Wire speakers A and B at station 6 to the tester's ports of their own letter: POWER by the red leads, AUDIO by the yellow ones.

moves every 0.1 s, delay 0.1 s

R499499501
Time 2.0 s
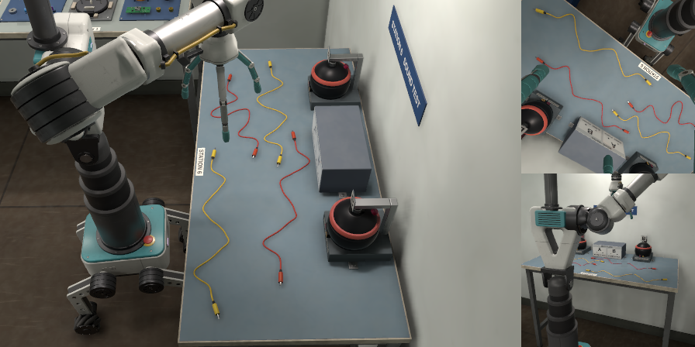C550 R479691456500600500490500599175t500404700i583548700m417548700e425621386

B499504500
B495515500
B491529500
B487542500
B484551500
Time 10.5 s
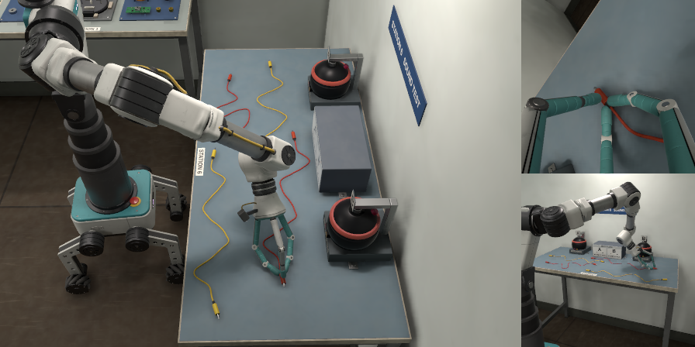C550 R512779399519571432481570569009t500482699i507500697m493501697e442658431

hold
Ri492502498
hold
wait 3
R499494501
R499489501
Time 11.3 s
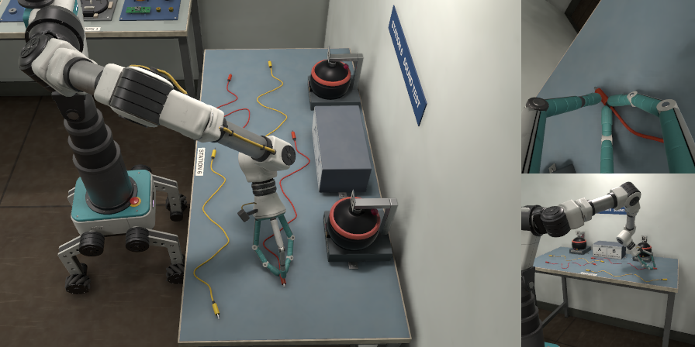C550 R512778399519571432481570568009t500482700i508502697m493502697e442658431

R499480501
R498475501
R498480501
R498488501
hold
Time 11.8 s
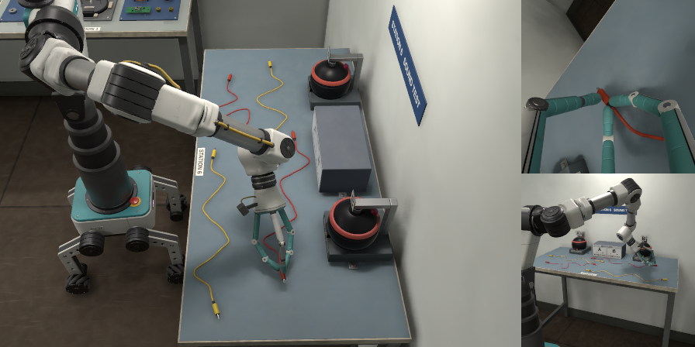C550 R512772399519571432481570569010t500482700i508504698m494504698e439654429

hold
hold
hold
R499496502499496500500
R499493503499491500500
R499488505499485500500
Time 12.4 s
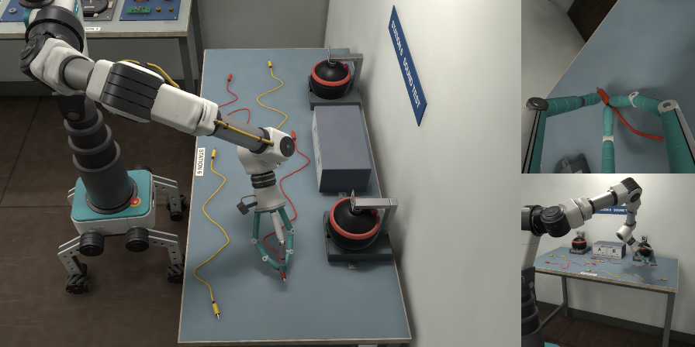C550 R512771400520571433479570568010t500482700i508504698m494504698e439654429

R500483508500480500500
R500482511500478500500
R501482514500477499500
R501485516500477499500
R502487518499476500500
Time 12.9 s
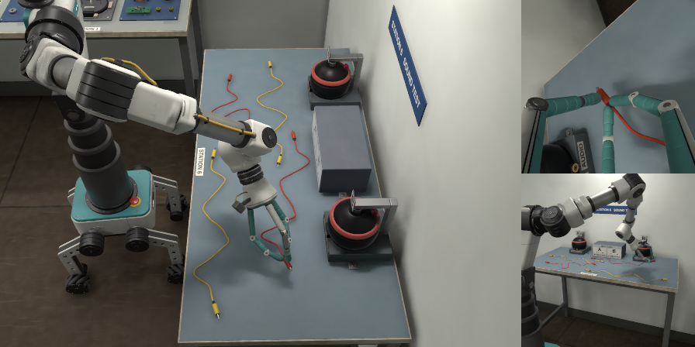C550 R514765404539571441461571559010t500482700i508504698m494504698e430648424

R503489519499476500500
R503491520499476500500
R504493520500477499500
R505496520500477499500e484499490
R506499520500476499500e487500492
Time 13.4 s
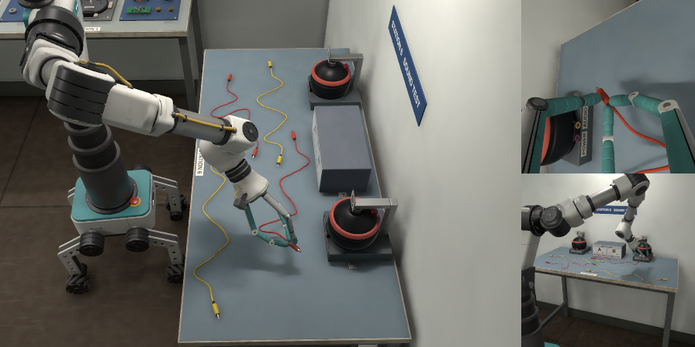C550 R517761412557570457444571542010t500482700i508504698m494504698e420645418

R507500520500476499500
R507502519500476500500
R509503517500476499500
R511506515500476499500
R511507513500476499500e504502501
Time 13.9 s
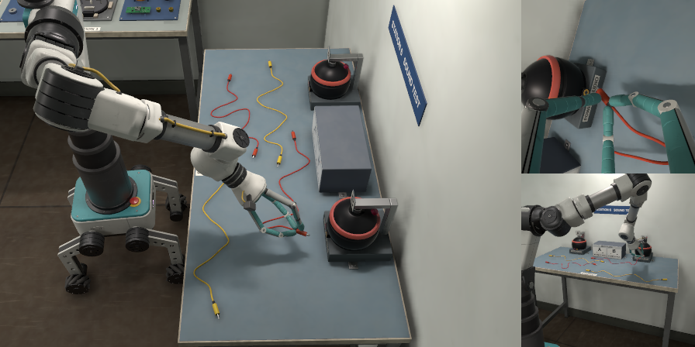C550 R522763421569570479433572520010t500482700i508504698m494504698e415645416

R511507511500477499500e509502504
R510507508500479500500e511502505
R508507506500483500500e510505503
R507505504500488500500e510506503
R504503503500493499500e508506502
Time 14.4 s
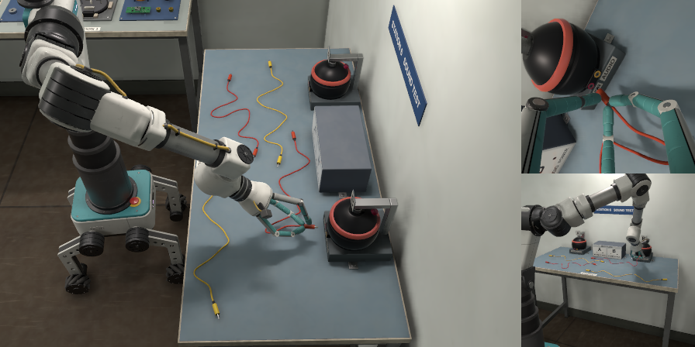C550 R527766426572569500431572500010t500482700i508504698m494504698e417646416

R503501503e506505501
Re504504500
hold
R499499501500500500500
hold
hold
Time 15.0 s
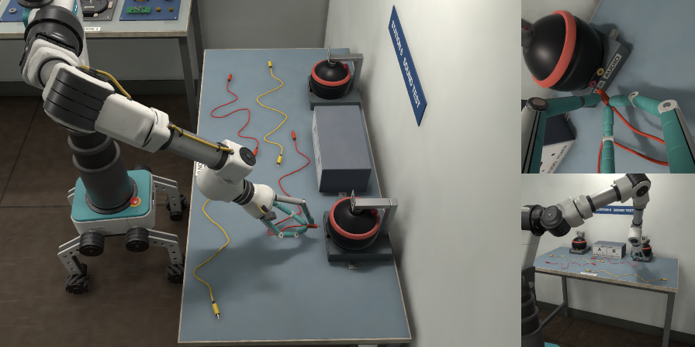C550 R528767427572569503431572497010t500482700i508504698m494504698e419646417

R503499500
R506499500
R508499501
R506499501
R505498501
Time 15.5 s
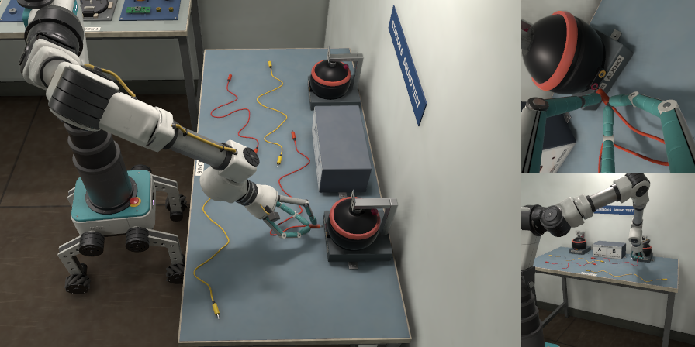C550 R531768427572569503431572497010t500482700i508504698m494504698e421647418

R504497501
R504498501
R503498501
hold
R502498501
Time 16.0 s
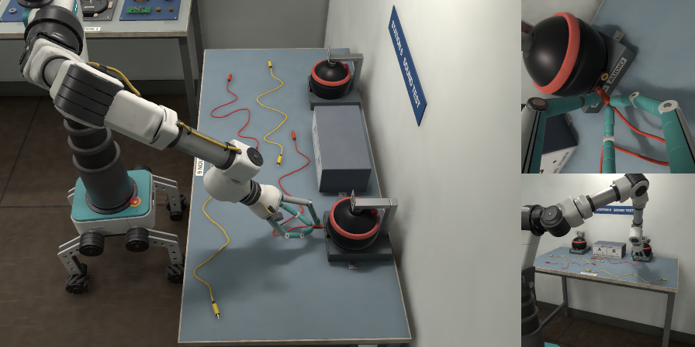C550 R532768427572569503431572497011t500482700i508505698m494505698e423646419

hold
hold
hold
R503496501
R505495501
R507495501
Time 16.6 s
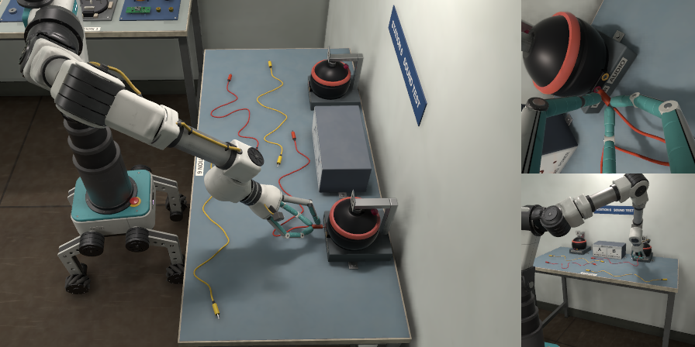C550 R532768427572569503431572497011t500482700i508506698m494506698e423646420

R508495501
R509495501
R510495501
R511495502
R511494502
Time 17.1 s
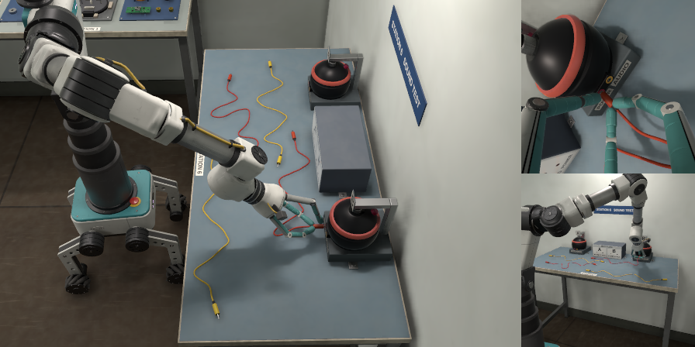C550 R534767427572569503431572497015t500482700i508510698m494510698e426645422

R510495502
hold
Ri491491497
hold
Ri491490497
hold
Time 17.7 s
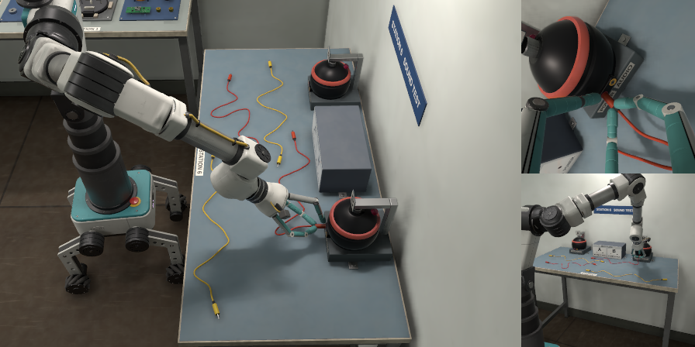C550 R535766427572570503430572497017t500482700i508511698m494511698e427644424

R504498501
R501499501
R497501501
R494502500
R493502500
Ri491495497
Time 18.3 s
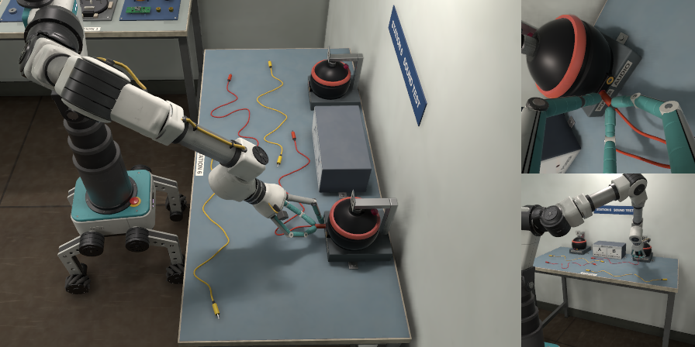C550 R534767427572569503431572497012t500482700i508506698m494506698e426645422

Ri491498497m509499497
Ri489498497
Ri487498496
Ri486498495
hold
hold
R498498501
R497498501
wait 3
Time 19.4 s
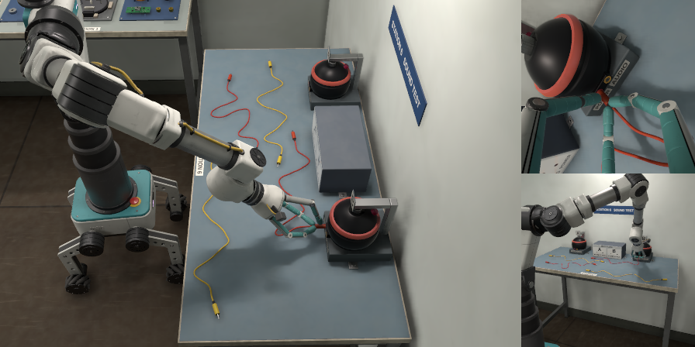C550 R534767427572569503431572497010t500482700i507504698m493504698e424647420

Ri511506502m490506502
R497497501i512508502m488506502
Ri513508502m487507502
Ri504502501m496502500
R498497501i499499500m501499500
R497494501i497498500m503498500
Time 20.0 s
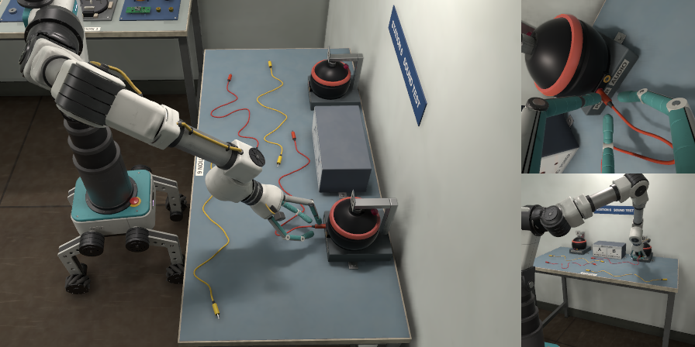C550 R533767427572569503431572497029t500482700i519511700m481511700e423646420

R495489502500498500500
R492482505500494500500
R489477511500489500500
R487473520500484500500
R486473531500480501500
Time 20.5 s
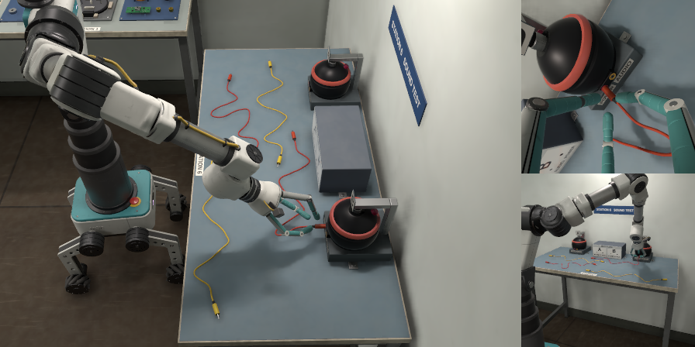C550 R531763428572569507431572493024t500482700i516509700m484509700e421642421

R487475542500477501500
R488480551500477501500
R489486557500477501500
R491491561500477500500
R493496562500476500500
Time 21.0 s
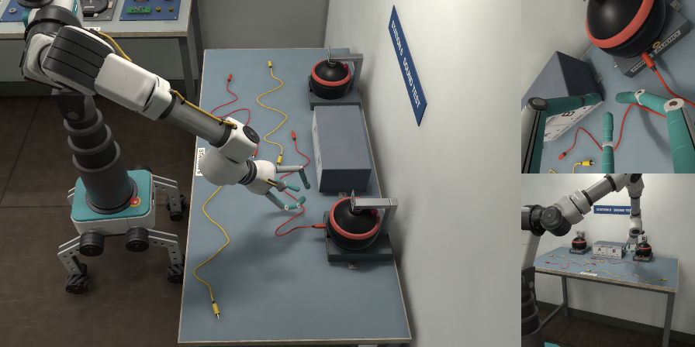C550 R526754447566570528436572472024t500482700i516509700m484509700e421633427

R493501563500476500500
R494505562500476500500
R495509562500477500500
R495513561500477501500
R495517560500477501500
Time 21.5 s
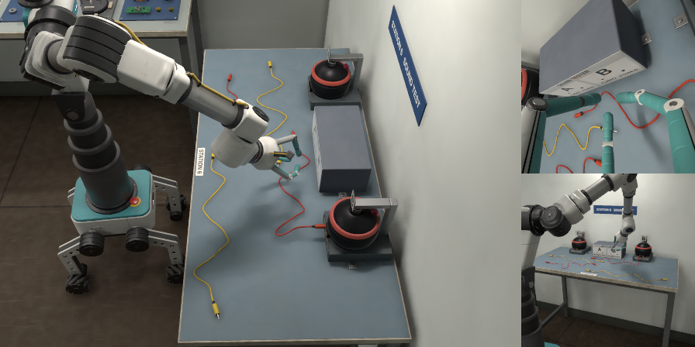C550 R523755474552570548449571452024t500482700i516509700m484509700e429633434

R495520558500477500500e532524516
R495522552500477500500e531527514
R496522543500478500500
R497518532500481500500
R497514522500486500500
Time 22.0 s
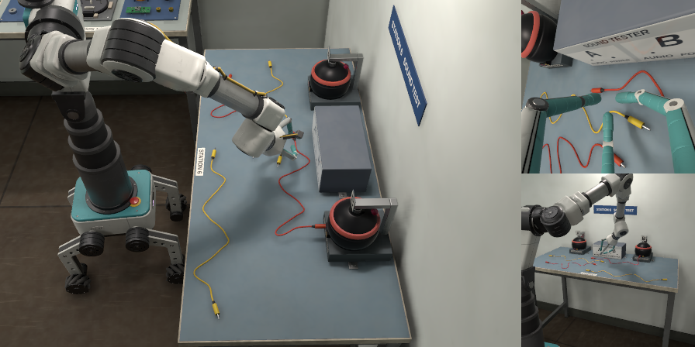C550 R521764497533571562467570437024t500482700i516509700m484509700e442640442

R497508513500491500500
R497504506
hold
hold
hold
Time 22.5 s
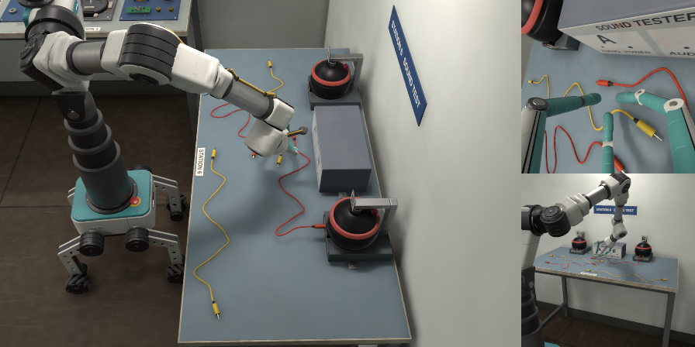C550 R519768503524571566475570433024t500482700i516509700m484509700e447644445

hold
hold
R500498501
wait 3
R504501507
R509504513500501499500
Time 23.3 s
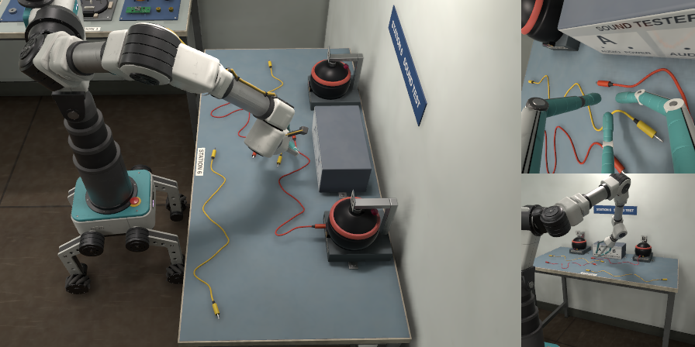C550 R520768503524571566475570434024t500482700i516509700m484509700e447644445

R515510521500503499500
R518515524500504500500e516521510
R515520522500505500500
R510521517500505500500
R505518510500504499500
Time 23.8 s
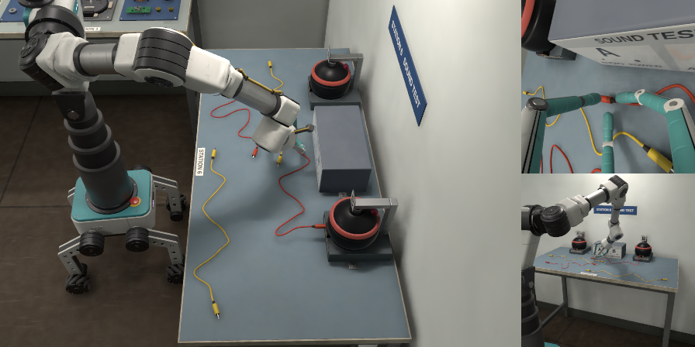C550 R526774511527571565472570435024t500482700i516509700m484509700e452650449

R501512506500503499500
hold
R499504502
Rm500503500
Ri501504501m501504501
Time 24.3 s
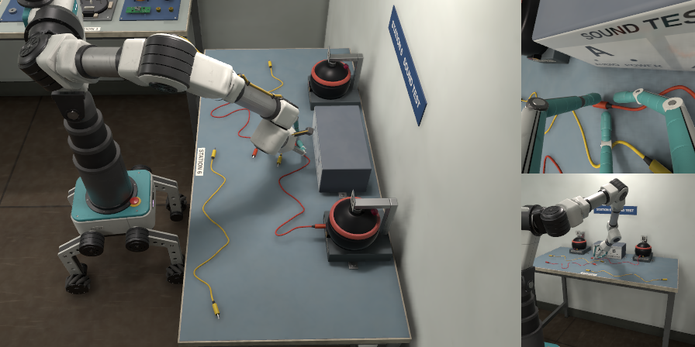C550 R527777512530571564471571436021t500482700i515506699m484506699e454653450

Ri501505501m501505501
Ri501506502m501506501
Ri482494495m519494495
hold
Ri486495496m514495496
Ri491498498m511499497
Ri491500498m513500496
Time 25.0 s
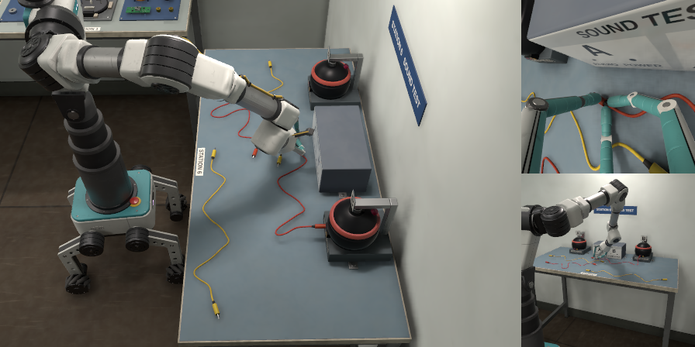C550 R528779513530571564470571436009t500482700i507502696m493501697e454654450

Ri489498497m514498496
hold
hold
hold
hold
R499494501
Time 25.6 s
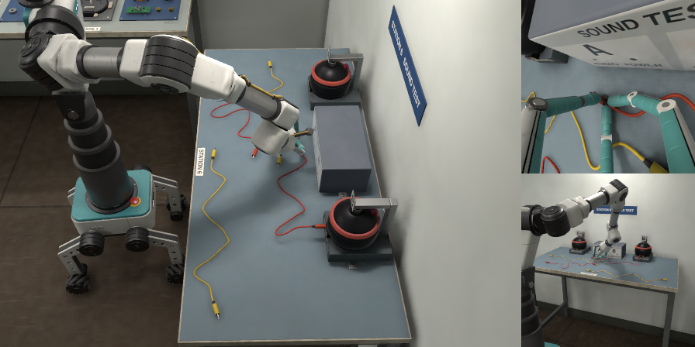C550 R527778513530571564471571436008t500482700i507502697m494501698e454654450

R499488501
R499480501e494489498
R499475501e492486497
R499480501
hold
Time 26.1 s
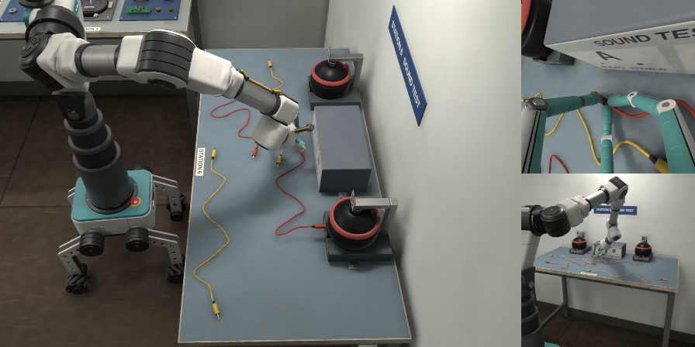C550 R527772513530571564471571436008t500482700i507502697m494501698e451649449

hold
hold
R499498500
hold
hold
R499511501
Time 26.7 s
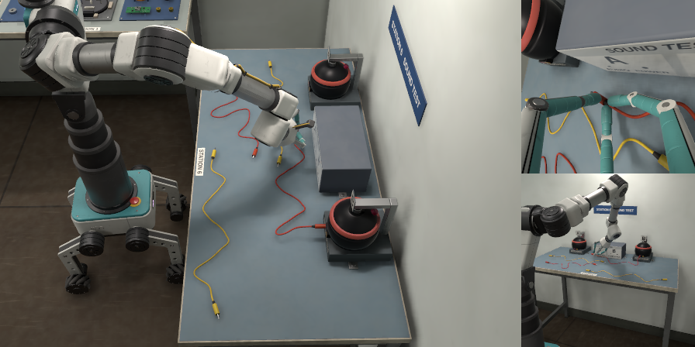C550 R527771513530571564471571436008t500482700i507502697m494501698e451649449

R499521501
R498522501
hold
hold
R499499501
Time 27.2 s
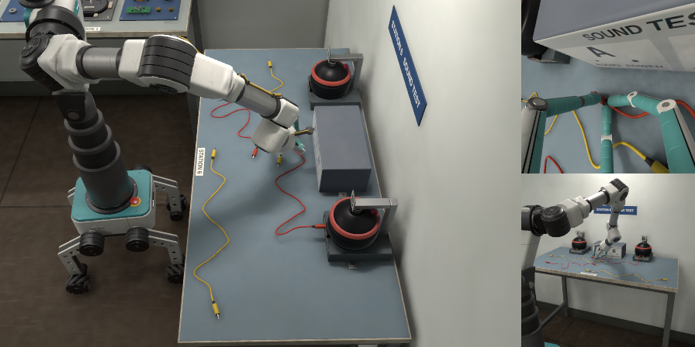C550 R527777513530571564471571436008t500482700i507502697m494501698e453653449

hold
hold
Ri509508502m489509502
Ri511510503m487511503
Ri512510503m487511503
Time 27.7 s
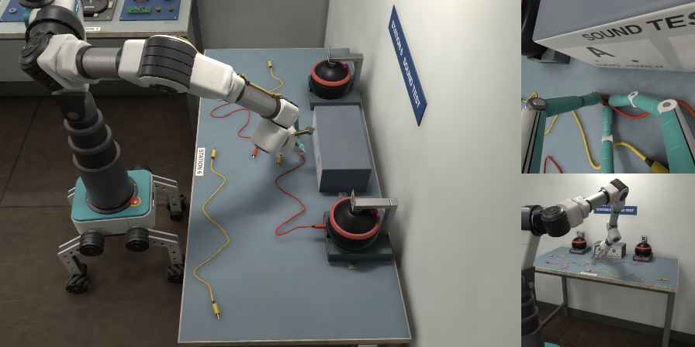C550 R527777513530571564471571436014t500482700i510506698m490505698e453654449

Ri506504501m493505501
Ri504503501
Rm496503501
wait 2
R498496500t500501500i501501501m499501501
R498490500t500506499i495497499m505498499
R495479499500501500500t500510497i489494496m511494496
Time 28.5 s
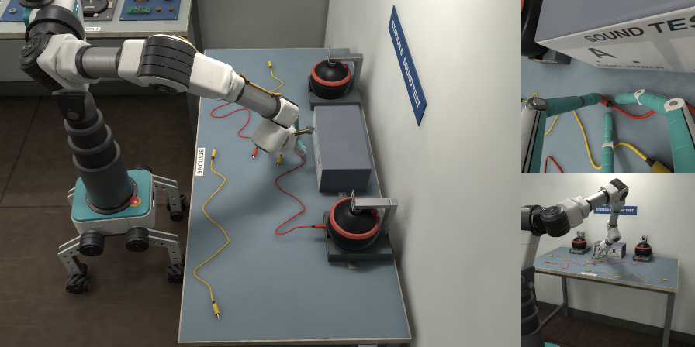C550 R528777513530571564471571436023t500482699i516509699m484509699e453653449

R492470498500503500500t500511496i486492495m514492495
R484469494500509500500t500495501i504502502m497502502
R476475490500514500500
R473487489500519500500
R474497490500520500500
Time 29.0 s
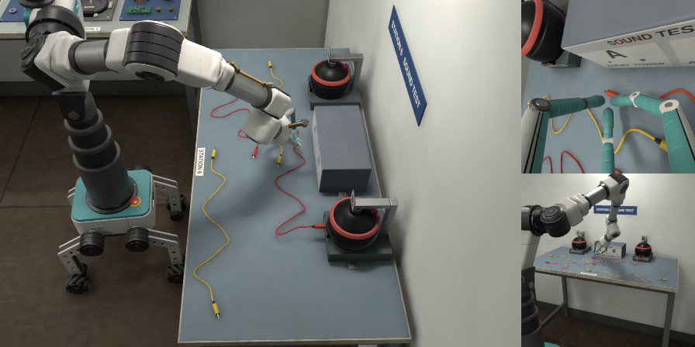C550 R524767511535571562465571438015t500485699i512507699m488507699e447643446

R480504493500517501500
R486505496500512501500
R492503498500507501500
hold
hold
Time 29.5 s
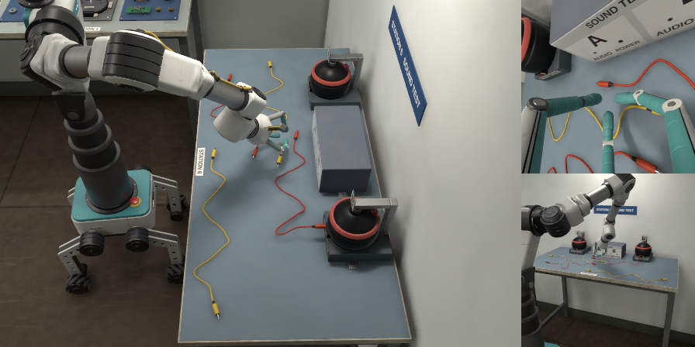C550 R517768507547571552452571448021t500483699i515508700m486508700e440643437

hold
hold
R504500504500498499500
R510502506500496499500
R518505510500493499500
R523509513499490500500
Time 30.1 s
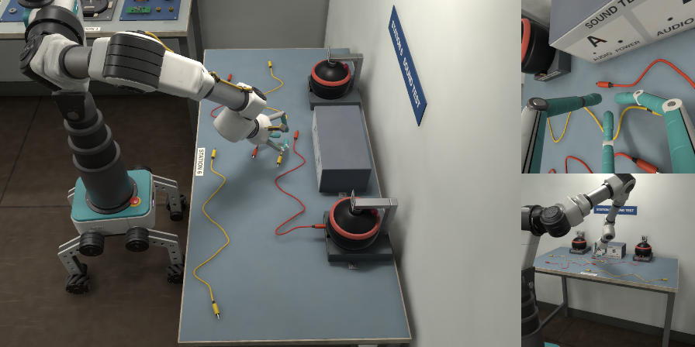C550 R518768508547570553453571448021t500483699i515508700m486508700e441644438

R523513514499489500500
R521516514500489500500
R515518510500491500500
R510517507500494499500
R505513505
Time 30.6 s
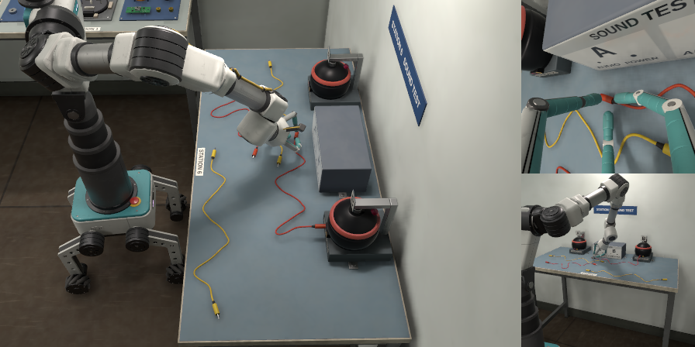C550 R527774513539571559461571441021t500483699i515508700m486508700e451649448

R502509503
R500504502i500501500
R500503502500500500500
Ri501503501
Ri502504501m500504501
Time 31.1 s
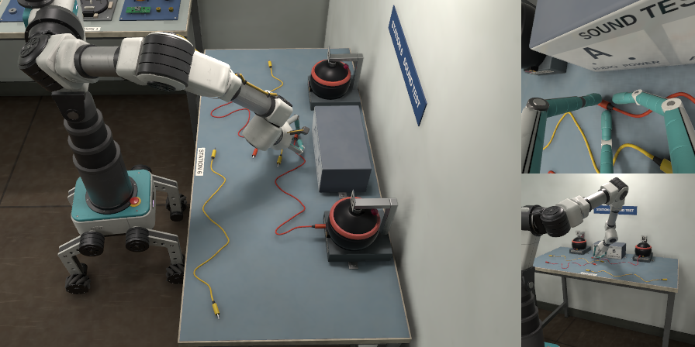C550 R528777513538571560463571440018t500483699i513506699m486505699e453652449

R499502502m500505501
Ri502505501
Rt500499500i483493495m518493495
Rm518493494
Rm514494495
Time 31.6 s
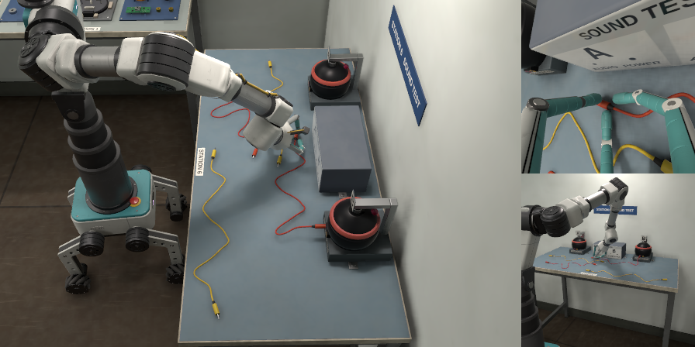C550 R528778514538571560463571440015t500483699i512505698m488505698e453652449

Ri490501498m509500498
hold
hold
hold
hold
hold
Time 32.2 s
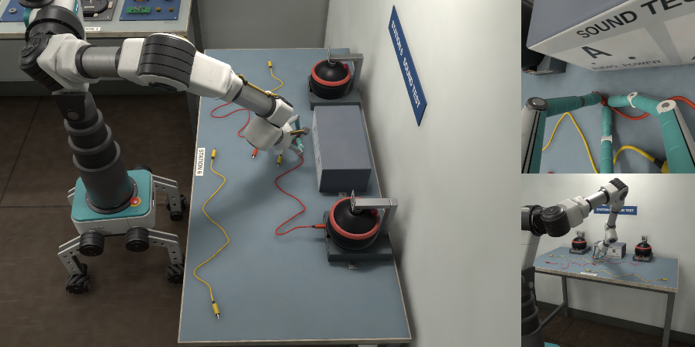C550 R528778514538571560463571440009t500482699i507502698m492502698e453653449

hold
R499494501
R499489501
R499480501e495488500
R498476501e493486499
R499479501e494489498
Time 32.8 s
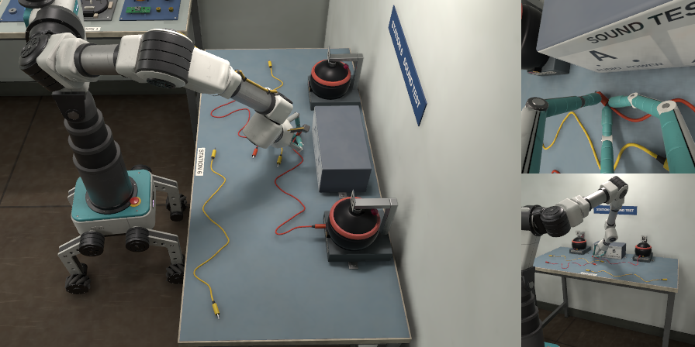C550 R528775514538571560463571440010t500482699i507504698m492503698e452651449

hold
hold
hold
hold
R497495499
R495491497
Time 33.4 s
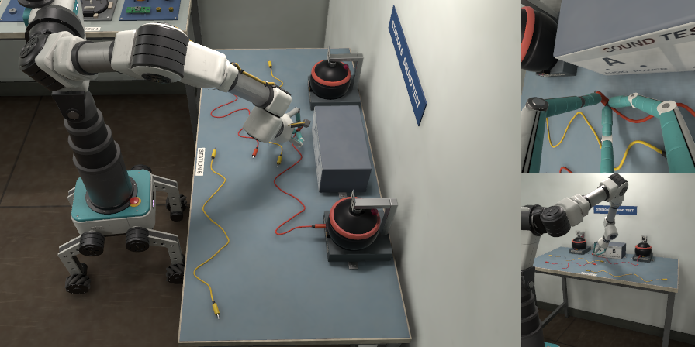C550 R528771514538571560463571440010t500482699i507504698m492503698e450647449

R491484492500504500500
R488479487500508500500
R485478481501514500500
R485479476501519499500
R485483473501522499500
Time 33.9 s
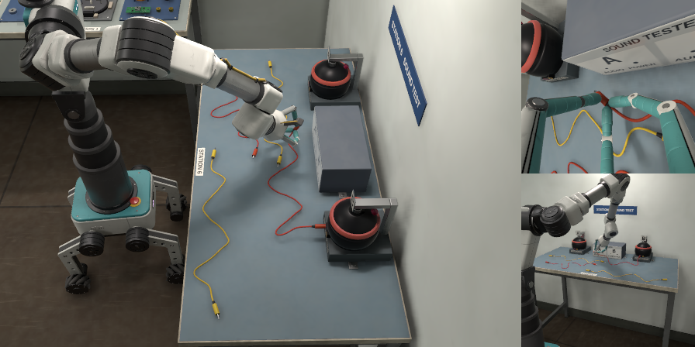C550 R525764509544570556457571444010t500482699i507504698m492503698e445641446

R487486470500523499500
R489490469500523500500
R491494468500523500500
R493498468501523500500
R494501468501523499500
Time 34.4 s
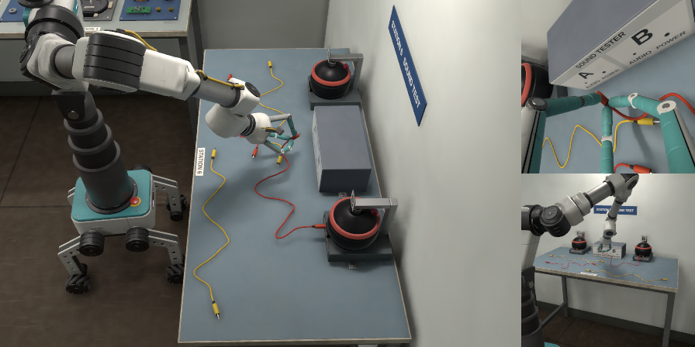C550 R522760494561569539442572462010t500482699i507504698m492503698e433639433

R497504469500523499500
R499506469500523499500
R503509471500523499500
R506511473500523499500
R508513477500523499500
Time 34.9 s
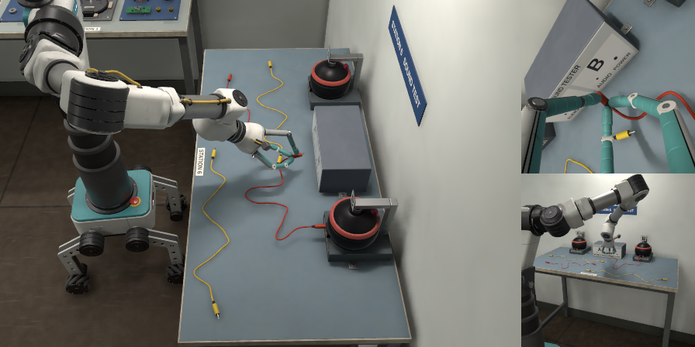C550 R522763480571568518434573484010t500482699i507504698m492503698e425651419

R509513482500522498500e515520503
R509512488500518498500e518512509
R509510493500512499500
R507507495500507499500
R505503497
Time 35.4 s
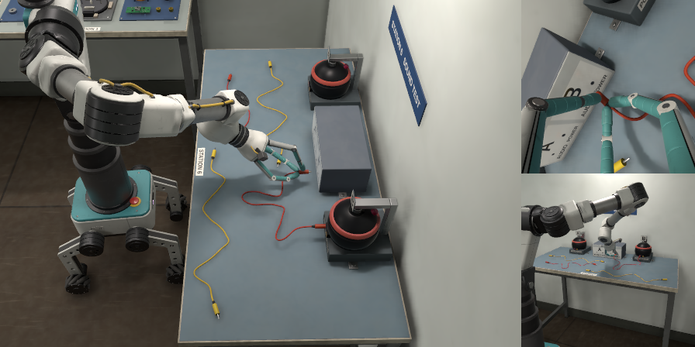C550 R526768472574567499433574501010t500482699i507504698m492503698e431659419

hold
hold
R499499501
R499499501
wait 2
R504500501
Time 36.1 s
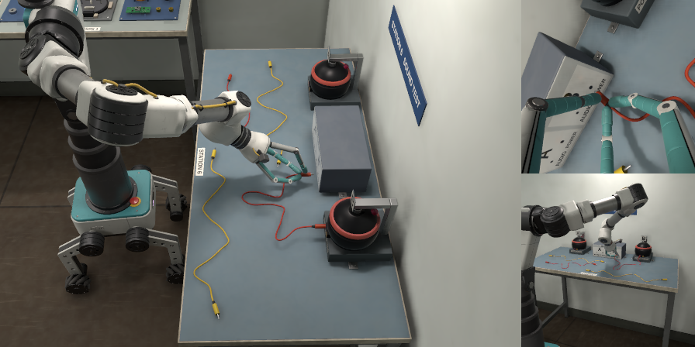C550 R528769471574567498433574502010t500482699i507504698m492503698e432660420

R508500501
R509500502
R507499501
R505498501
R504498501
